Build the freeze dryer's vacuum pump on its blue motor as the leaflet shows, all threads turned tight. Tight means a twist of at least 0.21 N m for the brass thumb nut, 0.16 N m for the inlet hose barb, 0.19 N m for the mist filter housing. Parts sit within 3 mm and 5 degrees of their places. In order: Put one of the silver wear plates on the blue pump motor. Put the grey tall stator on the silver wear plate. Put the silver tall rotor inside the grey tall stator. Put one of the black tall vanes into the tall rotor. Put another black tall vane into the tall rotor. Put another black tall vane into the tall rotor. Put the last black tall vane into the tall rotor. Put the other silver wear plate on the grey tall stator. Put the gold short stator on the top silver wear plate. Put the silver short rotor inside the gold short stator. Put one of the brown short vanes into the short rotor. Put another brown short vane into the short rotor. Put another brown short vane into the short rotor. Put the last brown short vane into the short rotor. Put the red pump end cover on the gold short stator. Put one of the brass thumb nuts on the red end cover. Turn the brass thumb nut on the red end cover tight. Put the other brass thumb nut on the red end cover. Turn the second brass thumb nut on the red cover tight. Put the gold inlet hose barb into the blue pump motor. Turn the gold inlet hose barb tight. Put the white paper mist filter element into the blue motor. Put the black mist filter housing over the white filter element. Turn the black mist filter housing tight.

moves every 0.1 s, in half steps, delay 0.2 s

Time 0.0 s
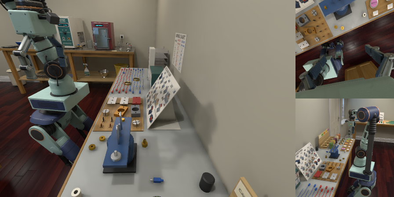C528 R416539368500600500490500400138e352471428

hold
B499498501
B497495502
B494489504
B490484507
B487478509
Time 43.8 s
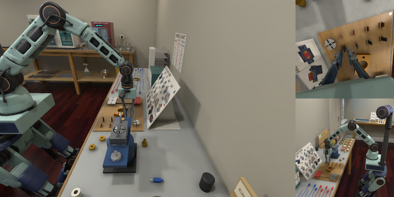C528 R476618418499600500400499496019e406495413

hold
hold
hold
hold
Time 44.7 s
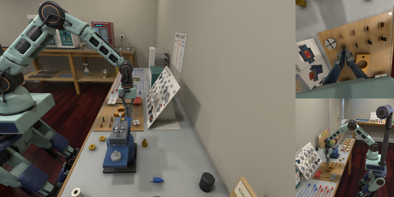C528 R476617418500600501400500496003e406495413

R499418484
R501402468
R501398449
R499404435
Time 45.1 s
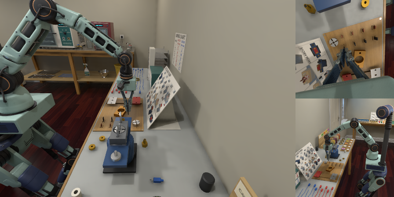C528 R476602416500600501400500496003e400490411

R499408427
R500408425
R500412418
R500420412
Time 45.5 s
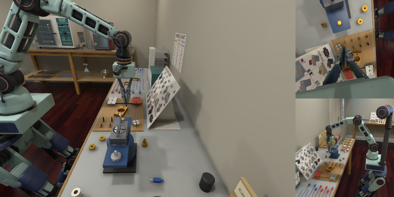C528 R476580402500600501400500496003e393483404

R502434403
R502448397
R501464393
R502480397498500501500
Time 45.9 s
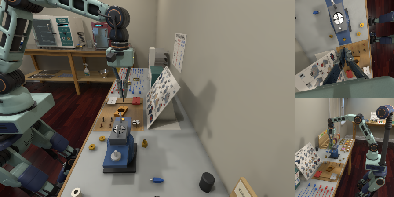C528 R476564382500600501400500496003e391480397

R503502415
R501520437
R500540466
R500552487
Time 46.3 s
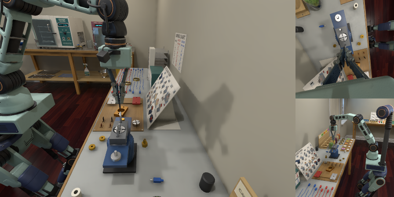C528 R477561361499600501400499496003e394482389

R501558498
R500554500
R500542500
R500526500
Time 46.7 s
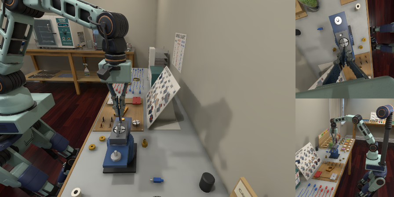C528 R477572358499600501400499496003e397484388

R500512500
hold
hold
R498502501
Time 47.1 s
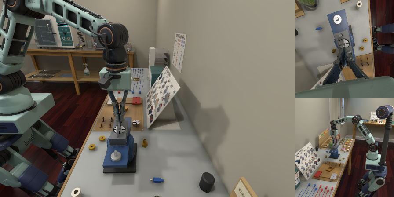C528 R477577358500600501400500496003e398485388

R498504501
R498506501
R498508501
R500510500
R500510500
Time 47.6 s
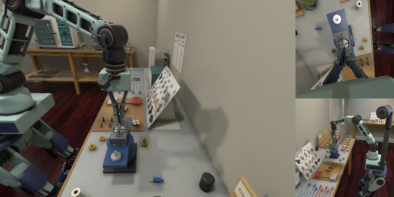C528 R476578358500600501400500496003e398485388

R500510500
R500510500
R500510500
R500510500
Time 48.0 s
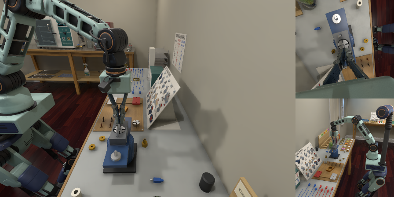C528 R476581358500600501400500496003e398485388

R500510500
R499510498
R499508498
R500508500
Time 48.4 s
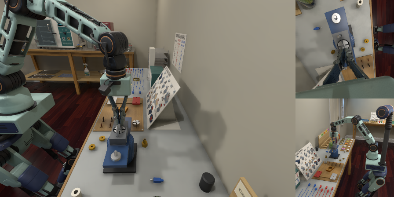C528 R476583358500600501400500496003e399486388

R500508500
R500506500
hold
hold
